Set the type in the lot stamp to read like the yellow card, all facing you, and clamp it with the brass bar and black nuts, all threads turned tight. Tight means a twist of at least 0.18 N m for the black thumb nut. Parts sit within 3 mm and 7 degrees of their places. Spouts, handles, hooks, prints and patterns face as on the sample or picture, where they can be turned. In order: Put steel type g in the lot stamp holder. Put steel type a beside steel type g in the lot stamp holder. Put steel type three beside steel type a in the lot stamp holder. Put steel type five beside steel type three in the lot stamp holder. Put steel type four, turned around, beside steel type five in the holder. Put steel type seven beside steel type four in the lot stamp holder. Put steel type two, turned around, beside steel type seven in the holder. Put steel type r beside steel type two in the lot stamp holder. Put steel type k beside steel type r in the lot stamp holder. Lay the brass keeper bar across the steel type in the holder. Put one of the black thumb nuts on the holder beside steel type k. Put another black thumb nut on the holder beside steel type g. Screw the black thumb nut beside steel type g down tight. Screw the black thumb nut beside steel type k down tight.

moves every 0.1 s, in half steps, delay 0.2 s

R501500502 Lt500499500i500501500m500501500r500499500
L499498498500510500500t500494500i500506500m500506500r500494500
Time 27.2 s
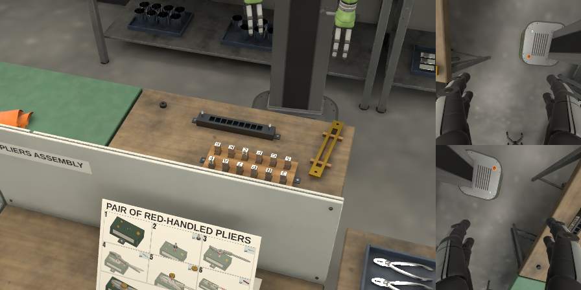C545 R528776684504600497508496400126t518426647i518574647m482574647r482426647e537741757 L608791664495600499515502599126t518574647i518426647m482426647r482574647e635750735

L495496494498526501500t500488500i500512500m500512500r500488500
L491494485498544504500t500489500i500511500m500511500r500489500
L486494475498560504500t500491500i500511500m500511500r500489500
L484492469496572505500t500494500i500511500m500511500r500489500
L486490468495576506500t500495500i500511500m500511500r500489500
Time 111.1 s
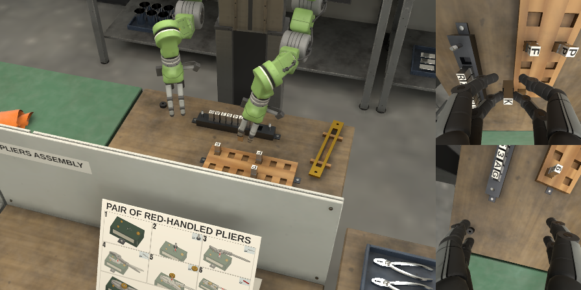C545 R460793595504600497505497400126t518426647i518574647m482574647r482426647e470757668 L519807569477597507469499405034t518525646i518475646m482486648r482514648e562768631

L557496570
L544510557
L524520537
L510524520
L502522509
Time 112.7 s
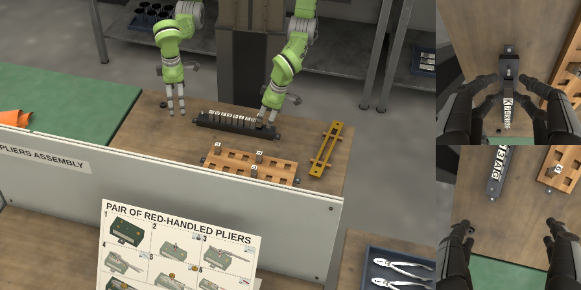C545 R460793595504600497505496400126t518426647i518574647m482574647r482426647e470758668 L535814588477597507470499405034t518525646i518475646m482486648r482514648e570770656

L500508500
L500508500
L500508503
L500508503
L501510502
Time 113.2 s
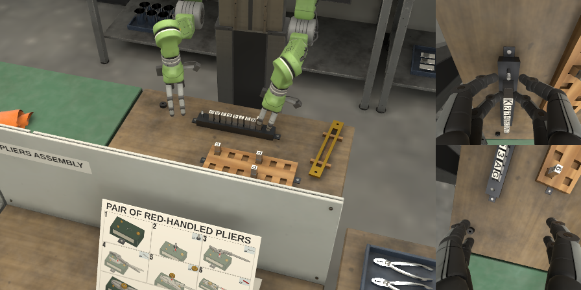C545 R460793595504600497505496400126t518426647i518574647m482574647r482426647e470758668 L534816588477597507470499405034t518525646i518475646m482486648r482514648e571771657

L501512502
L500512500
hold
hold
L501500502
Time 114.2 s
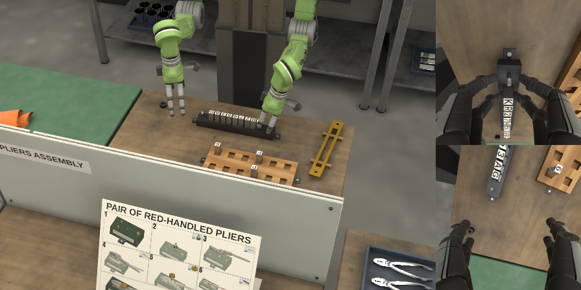C545 R460793595504600497505496400126t518426647i518574647m482574647r482426647e470758668 L535819588477597507470499405034t518525646i518475646m482485647r482515648e571772657

Lm500496500r500503499
Lm500499500r500500499
hold
Lr500499500
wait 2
L500478500500496500500t500506500i500494500m500494500r500506500
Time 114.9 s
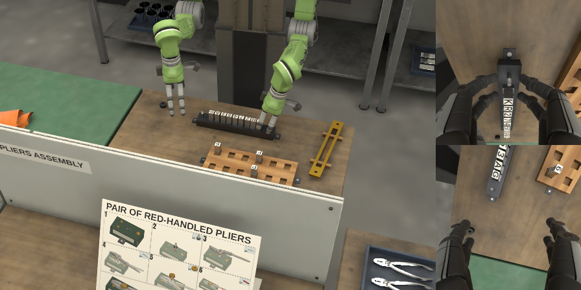C545 R460793595504600497505496400126t518426647i518574647m482574647r482426647e470758668 L535820588477597507470499405034t518525646i518475646m482475647r482525647e571772657

L499458496502488499500t500511500i500490500m500490500r500511500
L500458487508468497500i500491500
L501468482512446493500t500505500
L502480476514432492500
L502490473515428491500
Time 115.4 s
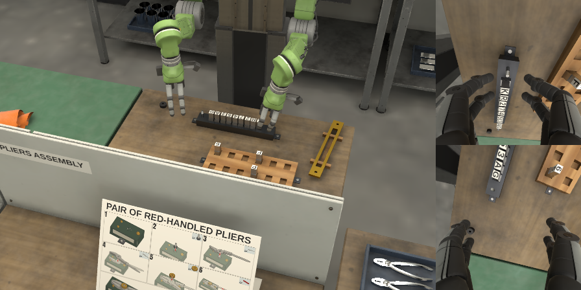C545 R460793595504600497505496400126t518426647i518574647m482574647r482426647e470758668 L535812586478597506492504400053t518535646i518466646m482466647r482535647e570770654

L505498474517426492500m500499500
L505498474514426492500
L507500477514426492500
L507498477512424493500e494500479
L510498477511422491500e495492484
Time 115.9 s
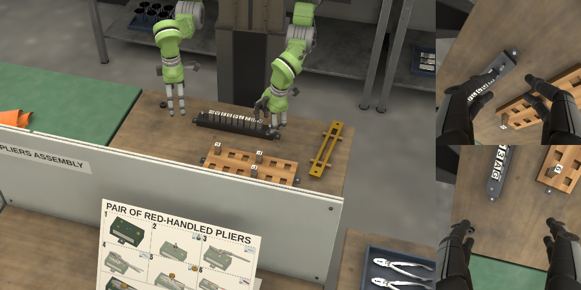C545 R460793595504600497505496400126t518426647i518574647m482574647r482426647e470758668 L536811579481598506550514415054t518535646i518465646m482465647r482535647e568772647

L511498479511424491500e495494484
L515498481512424493500e496496485
Re500502500 L517498482511424494500e496492488
Re500504500 L518498481509422493500e497492490
Re500506500 L521498484509422493500e497494490
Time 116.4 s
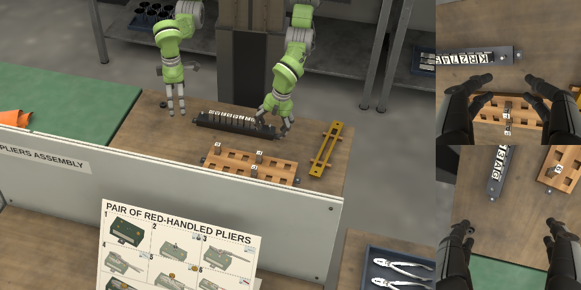C545 R460793595504600497505496400126t518426647i518574647m482574647r482426647e470757668 L539810573485599505596516476054t518535646i518465646m482465647r482535647e566771642

L525498486509422493500
L527498486508424494500
L530498487507424492500
L531498488507424492500
L535498490508424494500
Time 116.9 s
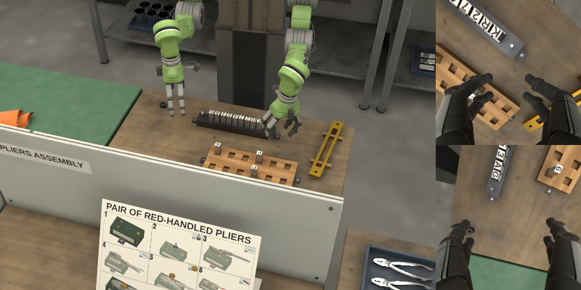C545 R460793595504600497505496400126t518426647i518574647m482574647r482426647e470758668 L545810569488599504592510539054t518535646i518465646m482465647r482535647e565771639

L537498492506424495500
L541498494505422494500
L544498494505422494500
L545498496505424494500
L546498497505424494500
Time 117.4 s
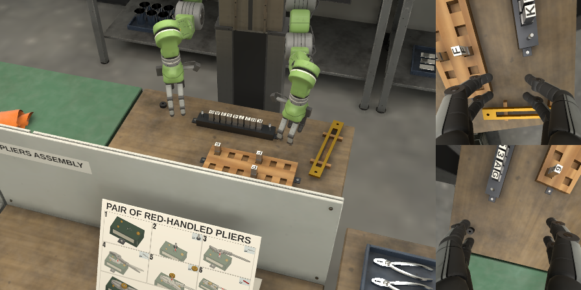C545 R460793595504600497505496400126t518426647i518574647m482574647r482426647e470758668 L555810566492600502544502590054t518535646i518465646m482465647r482535647e565773637

L550498499504424495500
L553498500502422493500
L554498501502422493500
L554498501502424493500
L557498502501424494500
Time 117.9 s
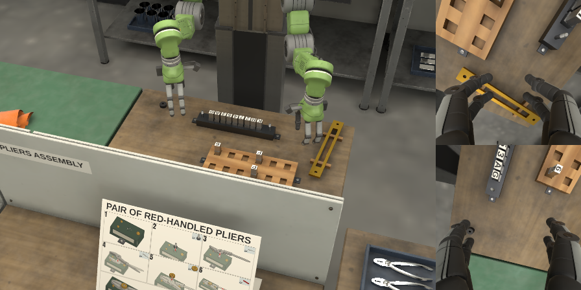C545 R460793595504600497505496400126t518426647i518574647m482574647r482426647e470758668 L569810565496600501468497595054t518535646i518465646m482465647r482535647e566774636

L557498502501424494500
L552498502499428496500
L547502502499434496500
L532512503500452497500
L517522502500474497500
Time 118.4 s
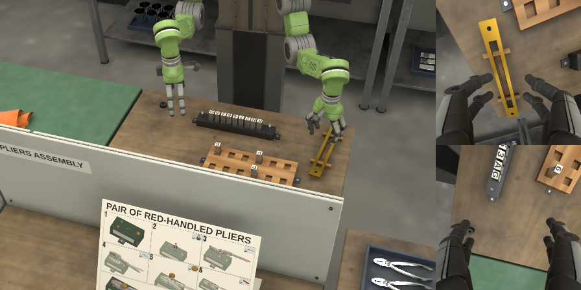C545 R460793595504600497505496400126t518426647i518574647m482574647r482426647e470758668 L584810565499600500416499555054t518535646i518465646m482465647r482535647e566775634

L506524501499488498500
L501520502
L500512503
L500508503
hold
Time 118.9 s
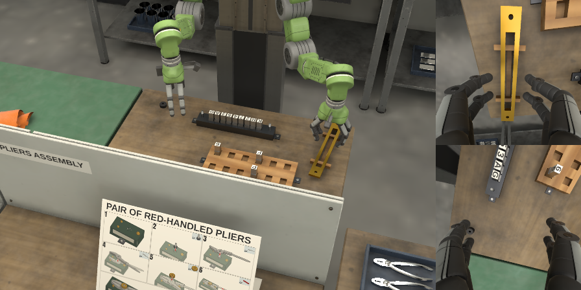C545 R460793595504600497505497400126t518426647i518574647m482574647r482426647e470758668 L586815565500600500410500543054t518535646i518465646m482465647r482535647e567779634

hold
hold
L500514503
L500528503
L500538503
L500540503
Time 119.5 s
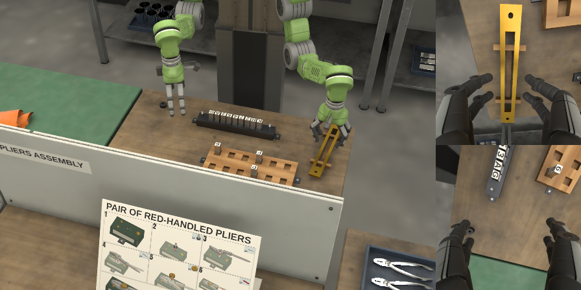C545 R460793595504600497505497400126t518426647i518574647m482574647r482426647e470758668 L586816565500600500410500543054t518535646i518465646m482465647r482535647e566780635

L500536503
L498528501
L500514500
hold
hold
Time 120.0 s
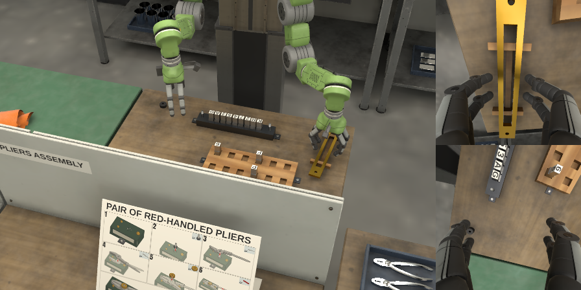C545 R460793595504600497505497400126t518426647i518574647m482574647r482426647e470758668 L586827565500600500410500543054t518535646i518465646m482465647r482535647e566785637

hold
Lt500495500i500505500m500506500r500494500
Lt500489500i500511500m500511500r500489500
Lt500488500i500512500m500512500r500488500
Lt500496499i500505499m500506499r500494499
Lt500486495i500521493m500522492r500478492
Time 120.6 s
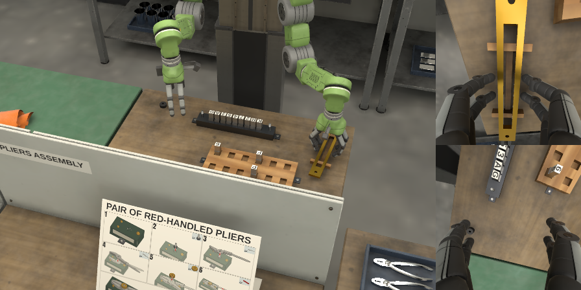C545 R460793595504600497505497400126t518426647i518574647m482574647r482426647e470758668 L586827565500600500410500543040t518528647i518472647m482472647r482528647e566785637

Lt500473488i500538482m500538481r500462481
Lt500466483i500546473m500546472r500453472
Lm500545473r500454473
hold
Lt500468484
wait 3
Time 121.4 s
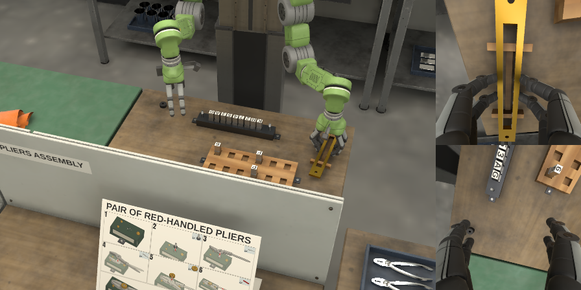C545 R460793595504600497505497400126t518426647i518574647m482574647r482426647e470758668 L586827565500600500410500543031t518524645i518477646m482477646r482524646e566785637

L500496503
hold
L500494503
hold
L500496503
hold
L500492503
L497472502500502500500
L489452506500506500500
L465444517500518500500
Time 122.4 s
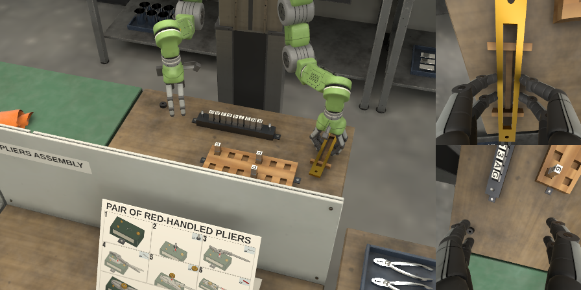C545 R460793595504600497505497400126t518426647i518574647m482574647r482426647e470758668 L586825566500600500410500544031t518524645i518477646m482477646r482524646e566784637

L440446527499532498500
L419460535497542500500
L407476539498548501500
L401484542498552501500
L402486540497552502500
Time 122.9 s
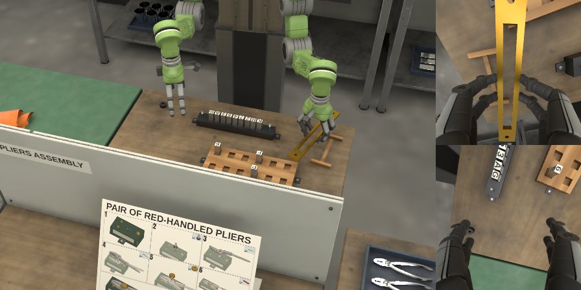C545 R460793595504600497505497400126t518426647i518574647m482574647r482426647e470758668 L570814572500600498427501568031t518524645i518477646m482477646r482524646e565780645

L403486542497552502500
L403486542497550500500
L403486542497550500500
L402486540497552500500
L402486540497552500500
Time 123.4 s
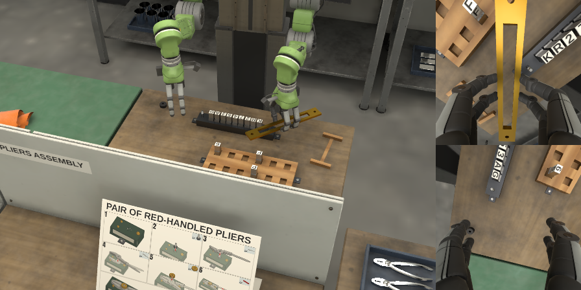C545 R460793595504600497505497400126t518426647i518574647m482574647r482426647e470758668 L547811581500600496461504592031t518524645i518477646m482477646r482524646e569779651

L401486542497552500500
L403484542497550500500
L405486541497550500500
L414490536497546500500
L428498531498540501500e483490478
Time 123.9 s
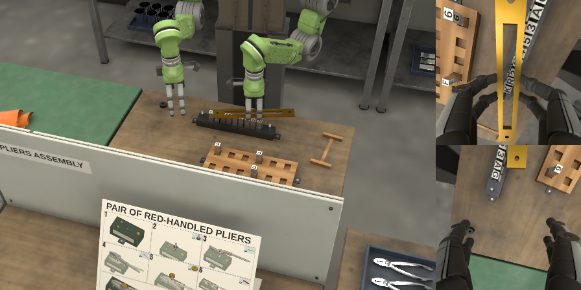C545 R460793595504600497505497400126t518426647i518574647m482574647r482426647e470758668 L519807593499600492510508599031t518524645i518477646m482477646r482524646e571777644

L455512520498526501500e491500489
L481524507498514501500e500510500
L497526502
L501518502
L501510502
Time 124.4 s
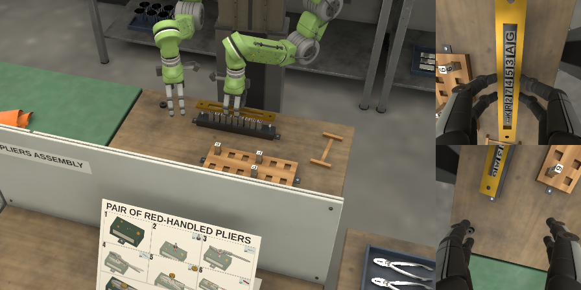C545 R459793595504600497505496400126t518426647i518574647m482574647r482426647e470758668 L508811597498600491531509595031t518524645i518477646m482477646r482524646e569777641

L501506502
hold
hold
hold
hold
hold
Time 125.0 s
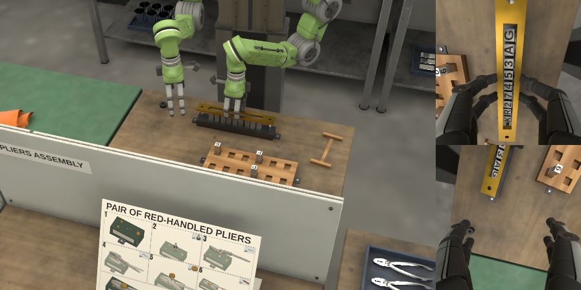C545 R460793595504600497505496400126t518426647i518574647m482574647r482426647e470758668 L509813597497600491531509595031t518524645i518477646m482477646r482524646e570779642

L501500502
hold
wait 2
L501500502
L501502502
L500504500
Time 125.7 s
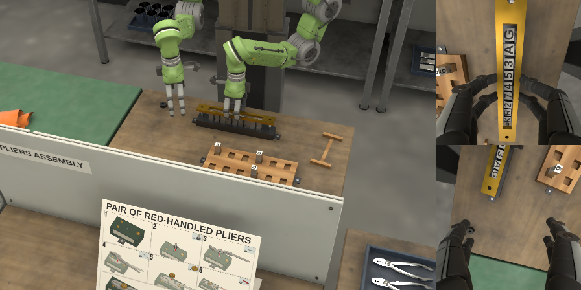C545 R460793595504600497505497400126t518426647i518574647m482574647r482426647e470758668 L509814597497600491531509595031t518524645i518477646m482477646r482524646e570779642

L500502500
L500502500
hold
L500498497
hold
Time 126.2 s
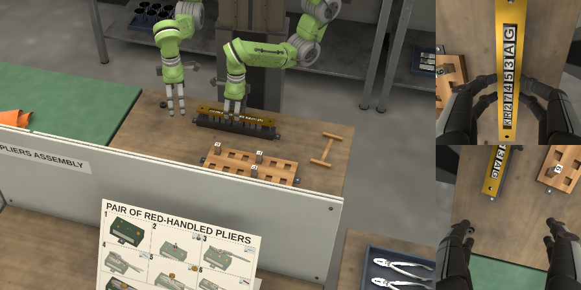C545 R460793595504600497505497400126t518426647i518574647m482574647r482426647e470758668 L509815597497600492531509595031t518523645i518477646m482477646r482524646e570780642

L500498500
L500502503
L501504502503500500500
L501504502504500499500
L500506500509500498500
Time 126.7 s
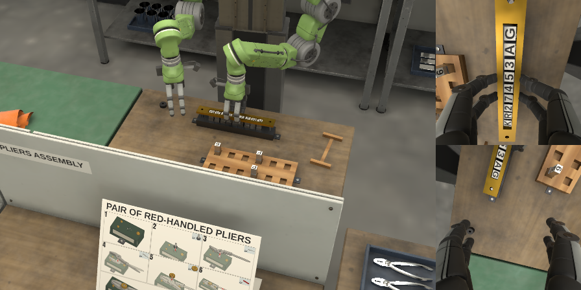C545 R460793595504600497505496400126t518426647i518574647m482574647r482426647e470758668 L509816596497600492531508595031t518524645i518477646m482477646r482524646e570780642

L500506500509500498500
L500502500
hold
hold
hold
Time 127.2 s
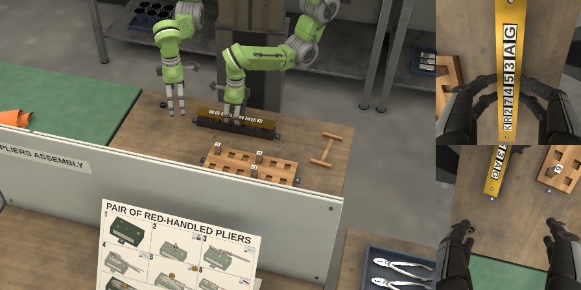C545 R460793595504600497505497400126t518426647i518574647m482574647r482426647e470758668 L509818596498600497531503595031t518523645i518477646m482477646r482524646e568780641

L501500502503502498500
L500502500506502498500
L500504500
L500504500502500499500
L501508502
L501510502
L501508502
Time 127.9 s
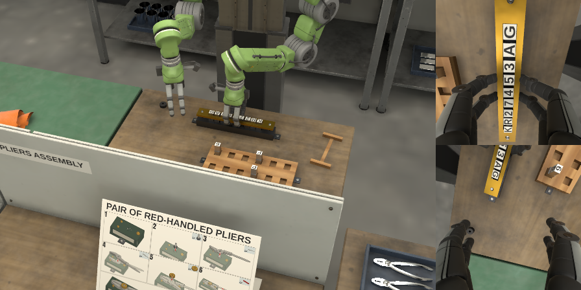C545 R459793595504600497505496400126t518426647i518574647m482574647r482426647e470758668 L508819596500600500531500595031t518523645i518477646m482477646r482524646e567780640

hold
L501502502501500502500
hold
hold
L503494500501500504500
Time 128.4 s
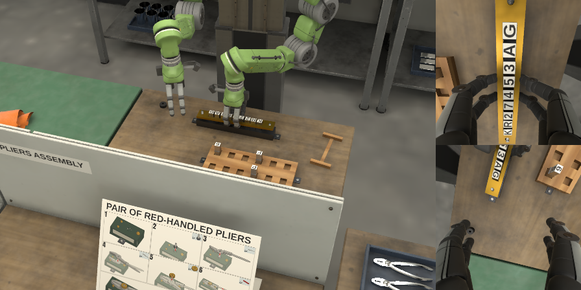C545 R460793595504600497505496400126t518426647i518574647m482574647r482426647e470758668 L508820596500600500531500595031t518524645i518477646m482477645r482524645e567780640

L506488501501502507500
hold
L501496502500500503500t500469485i500545472m500545474r500455474
L502498499
hold
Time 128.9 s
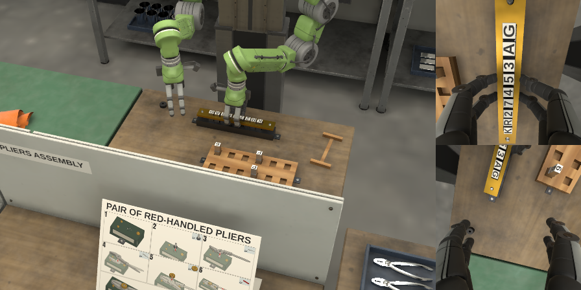C545 R459793595504600497505496400126t518426647i518574647m482574647r482426647e470758668 L509819596497600500532501595031t518524645i518477646m482477645r482524645e568781641

L504498499
hold
hold
L504500502
hold
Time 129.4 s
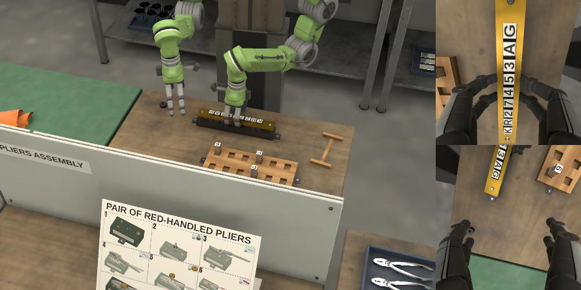C545 R459793595504600497505496400126t518426647i518574647m482574647r482426647e470758668 L509819596497600500531501595031t519524645i518477645m482477645r482524645e568781641

hold
L503502500
L503504500
L503508500
L503508500
L503506500
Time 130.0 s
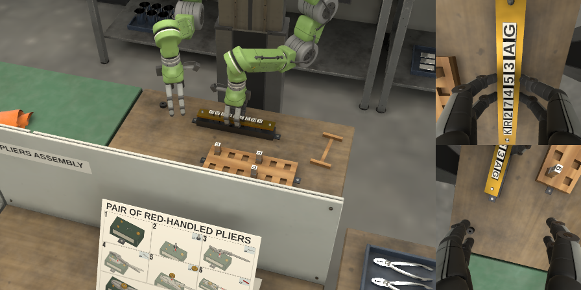C545 R459793595504600497505496400126t518426647i518574647m482574647r482426647e470758668 L509820596497600500531501595031t519524645i518477645m482477645r482524645e568781641

hold
hold
L504496499502500503500
L507488499502500506500
L504488499
L504494499
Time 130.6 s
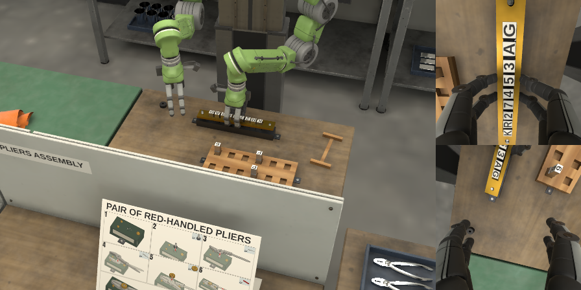C545 R459793595504600497505496400126t518426647i518574647m482574647r482426647e470758668 L509820596497600501531500595031t519524645i518477646m482477645r482524645e568781641

L504496499
L503498498
L505498496
L506498498
L507500499
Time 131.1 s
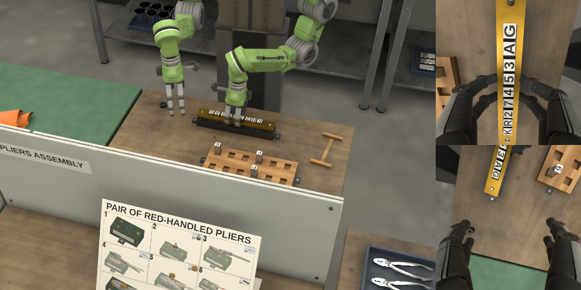C545 R459793595504600497505496400126t518426647i518574647m482574647r482426647e470758668 L509819596495600501531501595031t519524645i518477645m482477645r482524645e569781642

L508500501
L507500502
hold
L506502501
L504506499
L504508499
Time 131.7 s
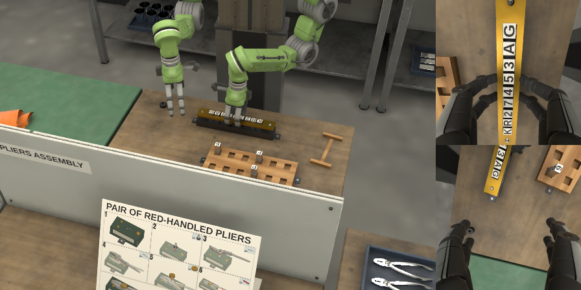C545 R459793595504600497505496400126t518426647i518574647m482574647r482426647e470758668 L509819596495600501531501595031t519524645i518477645m482477645r482524645e569781642

L504510499
hold
hold
hold
L506496498502500503500
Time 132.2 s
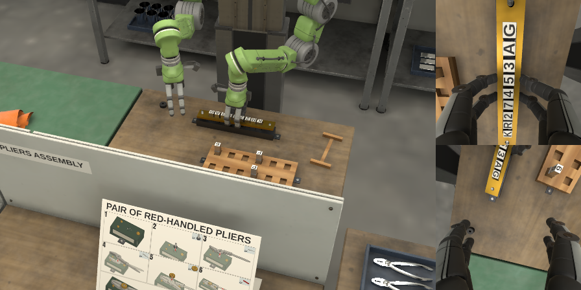C545 R459793595504600497505496400126t518426647i518574647m482574647r482426647e470758668 L509820596495600501531501595031t519524645i518477645m482477645r482524645e569781642

L506488498504500505500
L504490499
hold
L503496498
hold
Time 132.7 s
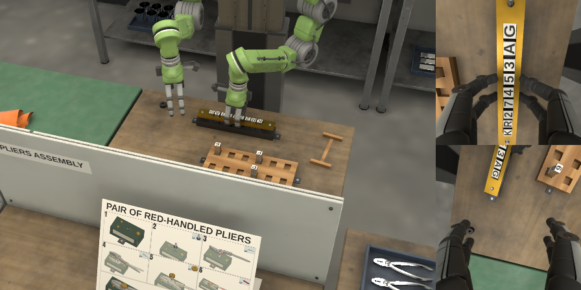C545 R459793595504600497505496400126t518426647i518574647m482574647r482426647e470758668 L509819596494600502531500595031t519524645i518477645m482477645r482524645e569781642

L505498496
L508498497
L509500498i500545471m500544475
L508500501
L507500502
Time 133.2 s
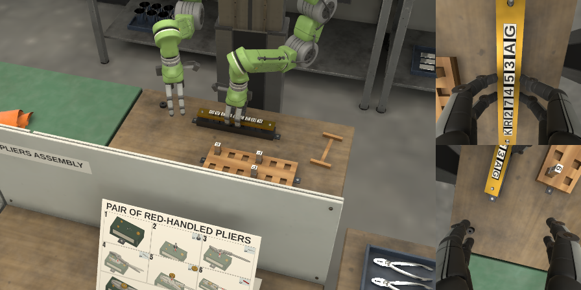C545 R459793595504600497505496400126t518426647i518574647m482574647r482426647e470758668 L509819596494600502531500595031t519524645i518477645m482477645r482524645e569781642

L505500504
L504502499
L504502499
L504504499
L504506499
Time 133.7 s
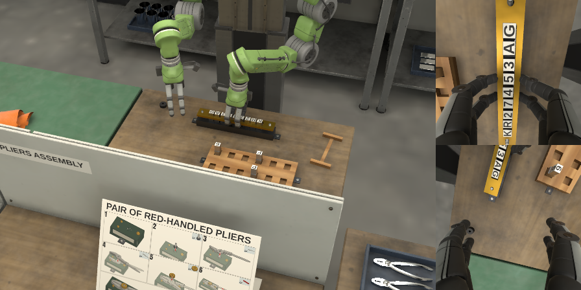C545 R459793595504600497505496400126t518426647i518574647m482574647r482426647e470758668 L509820596494600502531500595031t519524645i518477645m482477645r482524645e569781642

hold
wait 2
L504502499t500476490i500537481m500535484r500464483
Lt500491498i500514496m500513497r500487497
Lt500501500i500500501m500500501r500500501
Lt500501500i500499500m500499500r500501500
